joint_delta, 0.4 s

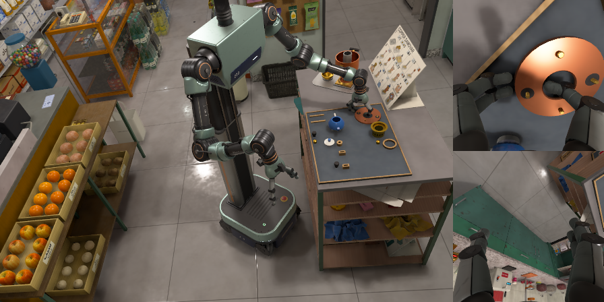R joints 14 28 110 29 -104 -81, 520 -349 1143, 29 0 -96, 0 100 0, 126, tips 0 -75 146, 12 74 147, -12 74 147. L joints 16 25 54 27 -69 158, 475 463 869, 7 0 -100, 99 -11 7, 46, tips 0 32 129, 12 -31 130, -12 -31 130. Torso joints 945. Base. Camera 1055 -1036 2268, -54 46 -70, 77 61 -19

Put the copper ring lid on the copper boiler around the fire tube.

R502498498498499498500t500500500i500500500m500500500 L502498494499504499492t500493500i500504501m500504501 B500500500
